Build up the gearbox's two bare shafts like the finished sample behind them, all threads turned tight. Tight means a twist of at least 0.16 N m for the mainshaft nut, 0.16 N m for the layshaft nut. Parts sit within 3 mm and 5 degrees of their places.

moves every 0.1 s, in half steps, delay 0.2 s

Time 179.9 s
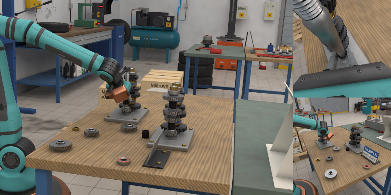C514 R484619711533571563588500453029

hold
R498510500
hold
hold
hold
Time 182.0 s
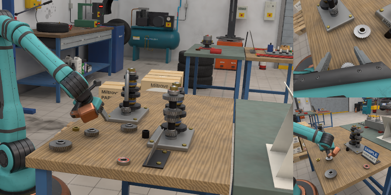C514 R455624649533570563588500453073

R477500450
R487500474
hold
hold
hold
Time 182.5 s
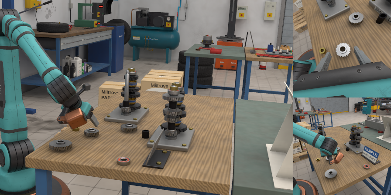C514 R449625635533571563588500453073

hold
R503514512
R509530520
R514548532
R517554537
R514550534
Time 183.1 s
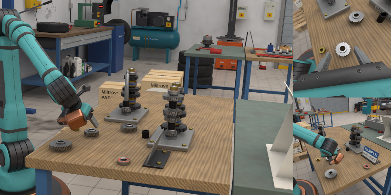C514 R449627636533571563589500454073

R510540524
R505526513
hold
hold
hold
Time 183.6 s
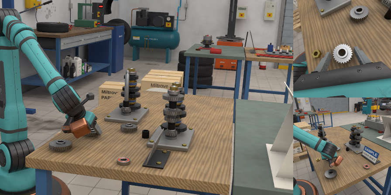C514 R452636641533571563589500454073

R498500500500500498471
hold
hold
hold
hold
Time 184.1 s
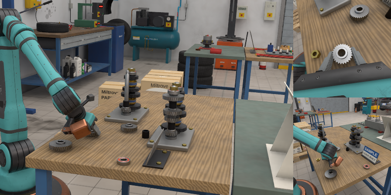C514 R452637642533571563589500453056

hold
R501482504
R505460511
R514426534500502500500
R524398558500504500500
R538384586500506500500
R547382606500506500500
R553386618502506500500
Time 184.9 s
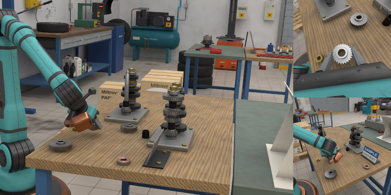C514 R455626647533571562588500452056

R556388624501506498500
R556384622501506498500
R556380617501506498500
R553372611
R554370609502504499500
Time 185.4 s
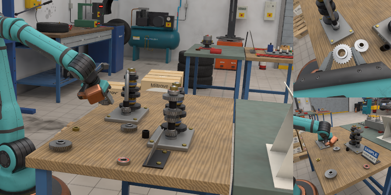C514 R466605669536572560586500449056

R553372611
R553380615
R553406626504502499500
R552436630
R543468614503502497500
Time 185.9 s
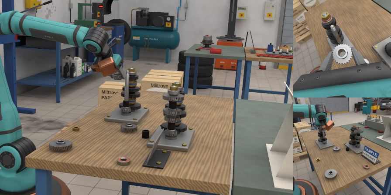C514 R476581691537572559585500447056

R530490587501502497500
R516500554
hold
hold
hold
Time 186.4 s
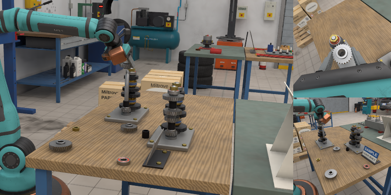C514 R483576710538571559584500446056

hold
R498508501
R497520499
R497530499
R497536499
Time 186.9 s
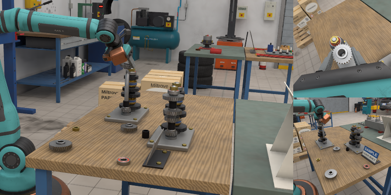C514 R484577710538571559584500446056

R497540499
R497548499
R497566499
R497586499
R498608501
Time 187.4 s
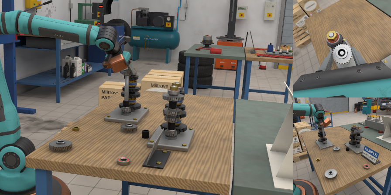C514 R484586710538571559584500446056

R497618499
R497610499
R497592499
R496566499
R497544499
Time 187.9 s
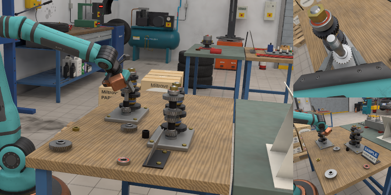C514 R484609710538571559584500446056

R497524499
R498510501500500500517
R498504501
hold
hold
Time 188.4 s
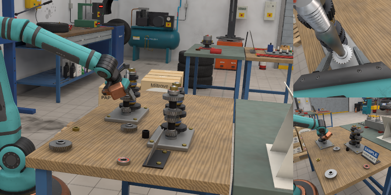C514 R484615710538571559584500446073

hold
hold
R491498486
R483500470
R479508437
R479516408500502500500
